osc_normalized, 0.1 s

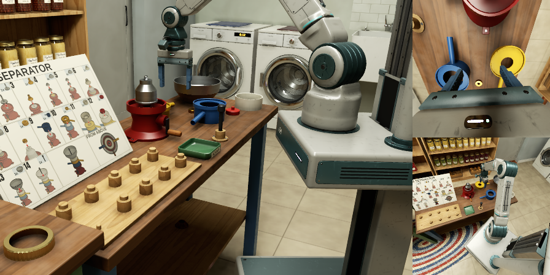R 466 -359 131, -1 0 -100, 94 -35 -1, 86. Base. Camera 452 1053 451, -7 -94 -34, -100 6 3

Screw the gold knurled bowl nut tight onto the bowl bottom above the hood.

[-0.084, -0.136, -0.046, 0.000, -0.002, 0.070, -0.57, 0.000, 0.000, 0.000]
